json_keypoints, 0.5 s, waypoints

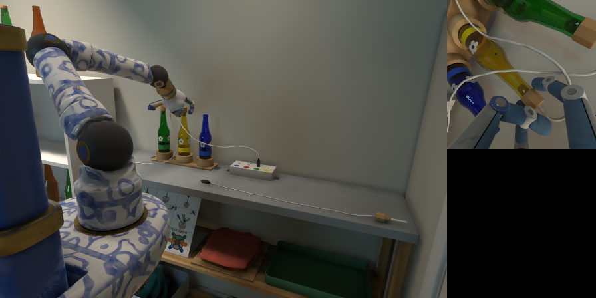R 641 142 215, 78 5 -63, 62 6 78, 37, tips 0 28 102, 22 13 147, -22 12 147. Base. Camera -408 -462 424, 89 36 -28, 38 -92 2
{"arm": {"points": [547.6, 135.8, 290.4, 623.4, 140.3, 193.2, 658.6, 143.8, 237.3], "thumb": [0.0, 28.4, 102.2], "index": [21.7, 13.1, 146.8], "middle": [-21.8, 12.5, 146.8]}, "base": [0.0, 0.0, 0.000]}

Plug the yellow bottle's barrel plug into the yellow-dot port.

{"arm": {"points": [529.6, 136.2, 302.8, 601.3, 151.0, 203.7, 638.3, 148.4, 246.0], "thumb": [0.0, 28.2, 101.5], "index": [21.4, 12.7, 146.8], "middle": [-21.6, 12.2, 146.7]}}
